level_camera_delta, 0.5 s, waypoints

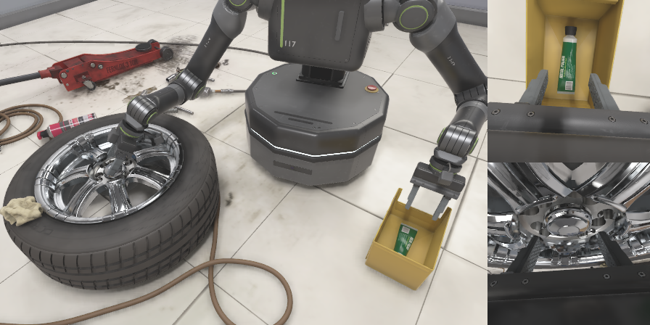R -437 647 709, -62 76 -19, 29 0 -96, 81. L 455 696 532, -17 96 -24, -81 0 58, 58. Camera 868, -3 68 73, 100 4 0

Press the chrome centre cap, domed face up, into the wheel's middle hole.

R519435505 L500500500
